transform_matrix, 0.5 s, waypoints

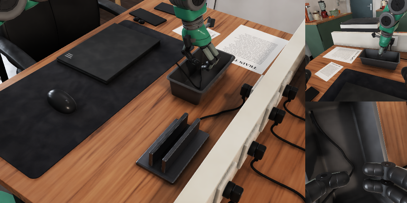R 863 -267 81, 26 -16 -95, 26 -94 23, 16, tips 0 -17 129, 12 16 131, -12 16 130. L 654 89 296, 77 -60 -22, -63 -76 -16, 126, tips 0 75 145, 12 -74 147, -12 -74 147. Camera 263 -937 683, 41 64 -65, 86 -50 5
right matrix: 0.931 0.255 0.260 0.863 0.302 -0.940 -0.160 -0.267 0.203 0.227 -0.952 0.081; gripper: 0.016; thumb: 0.000 -0.017 0.129; index: 0.012 0.016 0.131; middle: -0.012 0.016 0.130
left matrix: 0.069 -0.630 0.774 0.654 -0.260 -0.760 -0.595 0.089 0.963 -0.160 -0.216 0.296; gripper: 0.126; thumb: 0.000 0.075 0.145; index: 0.012 -0.074 0.147; middle: -0.012 -0.074 0.147

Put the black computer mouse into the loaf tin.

right matrix: 0.908 0.264 0.324 0.836 0.321 -0.937 -0.139 -0.256 0.267 0.230 -0.936 0.158; thumb: 0.000 -0.018 0.130; index: 0.012 0.017 0.131
left matrix: 0.069 -0.629 0.774 0.654 -0.260 -0.760 -0.595 0.089 0.963 -0.160 -0.216 0.296
